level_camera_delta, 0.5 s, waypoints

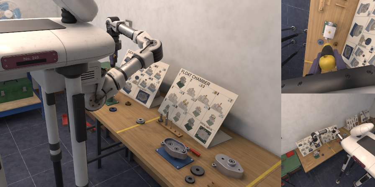R -135 466 1409, 2 100 -2, 43 0 90, 31. Base. Camera 753, 2 43 90, 100 -6 0

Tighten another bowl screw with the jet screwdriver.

R500504499500547500491 B500500500
